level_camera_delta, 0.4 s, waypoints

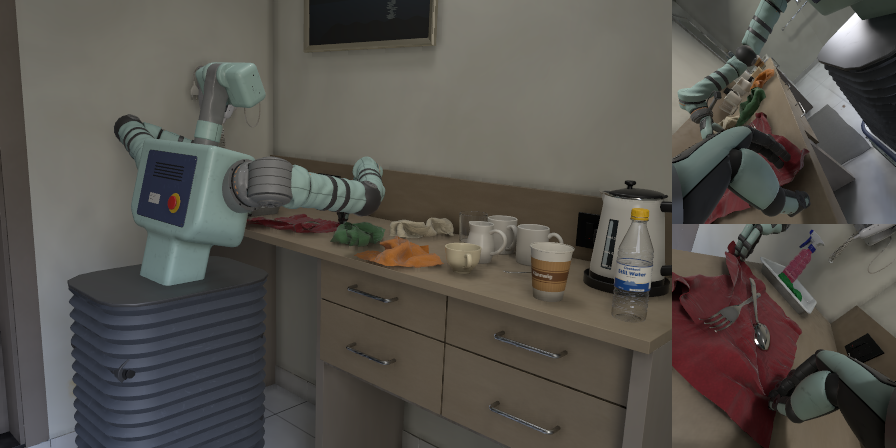R 30 400 2013, -2 100 2, -59 -3 81, 0, tips 13 34 104, 18 41 105, 4 37 105. L -308 388 2032, 5 100 -4, -83 7 56, 40, tips 13 -13 105, 18 -66 105, 3 -66 105. Base. Camera 1259, 0 20 98, 100 -2 0

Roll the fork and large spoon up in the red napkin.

R500500500500502500500t502525487i498482491m501492495 L523463486510501514500t500500500i500500500m500501500 B500500500
